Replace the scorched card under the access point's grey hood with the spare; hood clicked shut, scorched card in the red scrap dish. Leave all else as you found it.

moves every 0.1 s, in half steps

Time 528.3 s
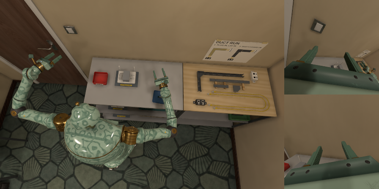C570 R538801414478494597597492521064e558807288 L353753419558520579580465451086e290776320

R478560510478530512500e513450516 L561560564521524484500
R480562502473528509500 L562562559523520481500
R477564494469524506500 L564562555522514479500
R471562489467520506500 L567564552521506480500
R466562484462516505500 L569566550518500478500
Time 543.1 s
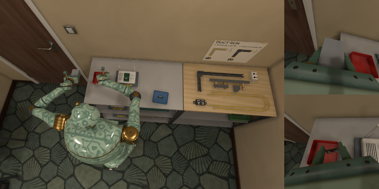C570 R415837425483571568597499525043e491801354 L357829421506557582600500493059e299808330

R414510488490484500500
R437506490494488499500
R468502494
R491500498
hold
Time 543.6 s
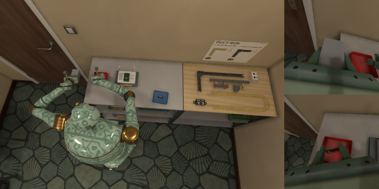C570 R404839423479574563595499532043e480801354 L357829421506557582600500493059e299808330

hold
hold
hold
R500518498
R500538498
R500556500
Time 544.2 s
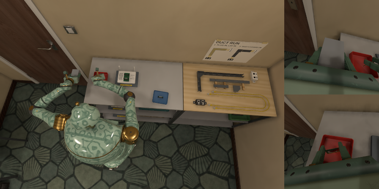C570 R404844423479574563595499532043e480803354 L357829421506557582600500493059e299808330

R500560500
R500552498
R500536498
R502518498
hold
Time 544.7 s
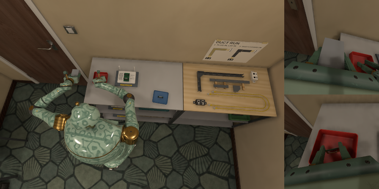C570 R404854423479574564595500532043e478808352 L357829421506557582600500493059e299808330

R502500500
hold
R500500498500500500521
R500498498
hold
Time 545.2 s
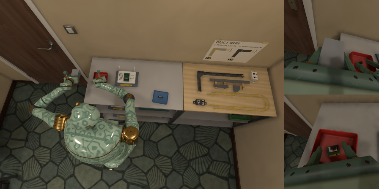C570 R404854423479574563595499532064e478808352 L357829421506557582600500493059e299808330

hold
hold
hold
R500494500
R500472500
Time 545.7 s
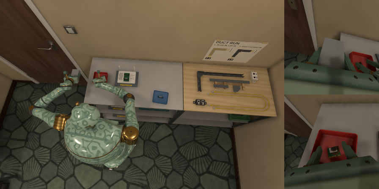C570 R404854423479574563595499532064e478808352 L357829421506557582600500493059e299808330

R504448497
R524430489500502502500
R547428479502506502500
R576452471504508499500
R595482463504510499500
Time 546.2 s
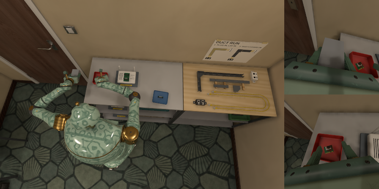C570 R413839419480573565596499529064e490803354 L357829421506557582600500493059e299808330

R604498459504512499500
R606500457506514501500
R607500455506514501500
R607502455504514499500
R608502457504514499500
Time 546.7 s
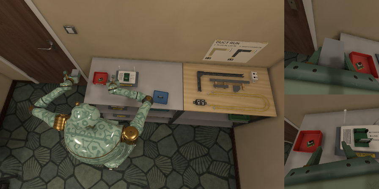C570 R443839407488569571599499517064e515806347 L357829421506557582600500493059e298808330

R606502457504512499500
R608500457504512499500
R608500457506514499500
R606500457506514499500
R606502457504514501500
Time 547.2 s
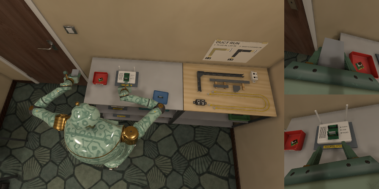C570 R470838396496565576600498506064e538806331 L357829421506557582600500493059e299808330

R606500457504512501500
R605500455506512499500
R606498457506514499500
R606498457504514499500
R604498458504512501500
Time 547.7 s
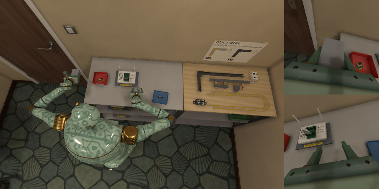C570 R498838385505562579600499495064e555801307 L357829421506557582600500493059e299808330

R604500458506512501500
R604502458506512499500
R604506458504510499500
R602510458504508499500
R602514458504508499500
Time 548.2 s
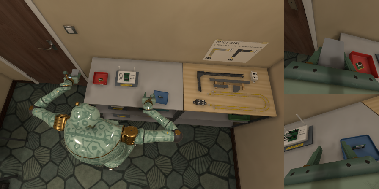C570 R525840374512558581599499486064e563789279 L357829421506557582600500493059e299808330

R600518458502506500500
R596518459502504502500
R579516466502504502500
R558512474
R532506486
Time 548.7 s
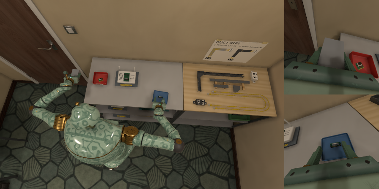C570 R545844365514557581598500483064e562779262 L357829421506557582600500493059e299808330

hold
hold
hold
hold
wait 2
R504510511
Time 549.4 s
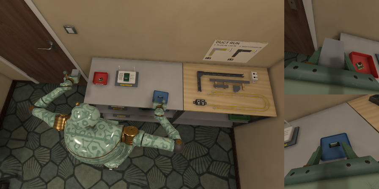C570 R546844365514557581598500483064e562778261 L357829421506557582600500493059e299808330

R509524527500502498500
R513536538502502498500
R514536540
R510530533
R507522523
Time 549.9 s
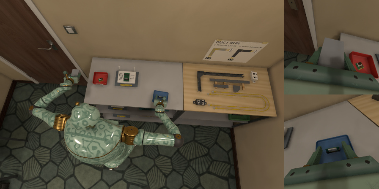C570 R549852374515556581598499482064e563785270 L357829421506557582600500493059e299808330

R502512512
hold
hold
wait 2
R500500500500502500460
R500500500500502500460
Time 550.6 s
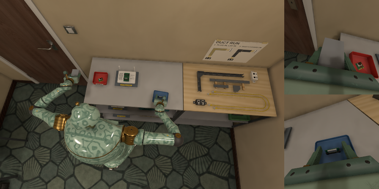C570 R549854376516556581598499481053e563787272 L357829421506557582600500493059e299808330

R500500500500500500460
R500500498500500500490
R500500498500500500490
R500500498500500500490
hold
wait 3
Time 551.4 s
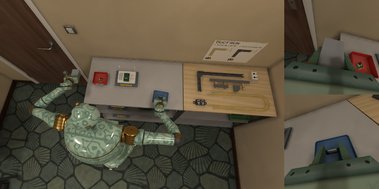C570 R549854375516556581598499481043e563787272 L357829421506557582600500493059e299808330

R500478500
R500452500
R494422503
R484412511500498498500
R453430531
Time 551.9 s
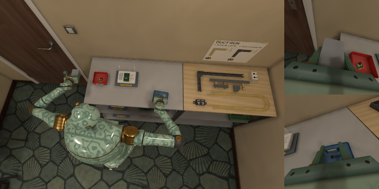C570 R548840376516556581598499481043e563783269 L357829421506557582600500493059e299808330

R422462552500496498500
R406484563502496498500e500542594
R405492565501496496500
R405490565501496496500
R404492563500496498500
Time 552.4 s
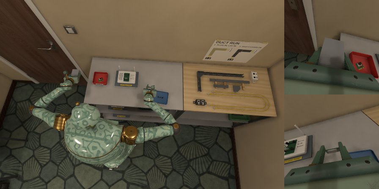C570 R523834394515556582599496485043e562792291 L357829421506557582600500493059e299808330

R404492563500496498500
R404492563500496498500
R404492563499496496500
R404492563
R406492563502496498500
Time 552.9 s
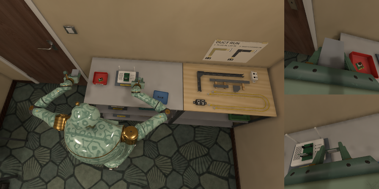C570 R497832411514556582599493488043e549801319 L357829421506557582600500493059e299808330

R404492563502496498500
R404494563500496498500
R404494563500496498500
R412502560502496498500
R424514551502496498500
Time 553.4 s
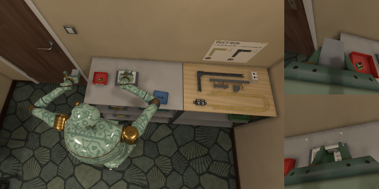C570 R473832427513556582599491491043e528803340 L357829421506557582600500493059e299808330

R453530531e452506528
R482540514
R500530502
hold
hold
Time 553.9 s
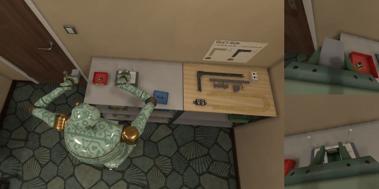C570 R469839430512555582599490492043e522806344 L357829421506557582600500493059e299808330

hold
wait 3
R500504498
R500508498
R500510498
R500506500
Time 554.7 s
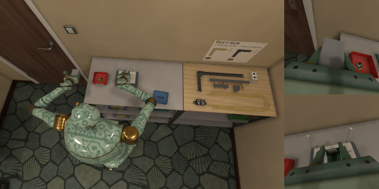C570 R469840430512556582599490492043e522806343 L357829421506557582600500493059e299808330

R500504500
R498502498
R496502499
hold
R500502498499500506500
